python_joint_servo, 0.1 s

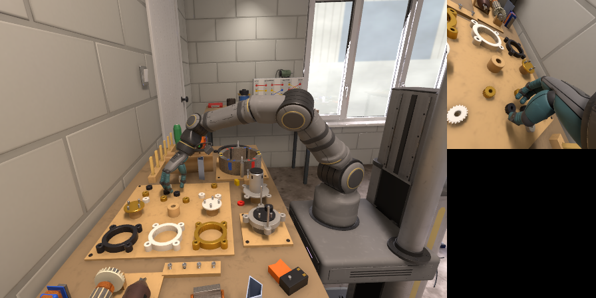R joints -22 35 -50 85 66 62 -82, 574 -35 31, 0 0 -100, 82 57 0, 28, tips 12 19 105, 20 59 105, 5 59 106. Torso joints 427. Base. Camera 418 614 383, -1 -94 -33, -100 2 -3
arm.servo_j([-0.387, 0.616, -0.881, 1.488, 1.160, 1.083, -1.432])
arm.gripper.move(0.028)
arm.move_thumb(0.012, 0.019, 0.105)
arm.move_index(0.020, 0.059, 0.105)
arm.move_middle(0.005, 0.059, 0.106)
torso.move(0.427)
base.move(0.000, 0.000, 0.000)

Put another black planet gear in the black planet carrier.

arm.servo_j([-0.391, 0.611, -0.881, 1.495, 1.158, 1.079, -1.433])
arm.move_thumb(0.013, 0.019, 0.105)
arm.move_middle(0.005, 0.060, 0.106)
